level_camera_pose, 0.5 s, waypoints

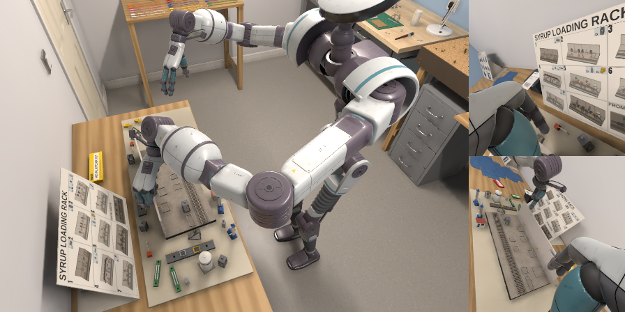R -252 794 1164, -1 100 0, -44 0 -90, 119, tips 21 -14 152, 30 130 154, 6 130 155. L -298 900 632, -1 100 -4, 21 4 98, 20, tips 22 -29 153, 23 -87 155, 9 -54 93. Base. Camera 1958, -1 74 68, 100 1 0
R437698541499600500456500410119t500500500i500500500m500500500 L426725408499600496521504598020t500500500i500500500m500500500 B500500500

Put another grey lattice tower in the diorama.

R437699541499600500455499411119 L420733405500600496499504600020i500499500m500500499
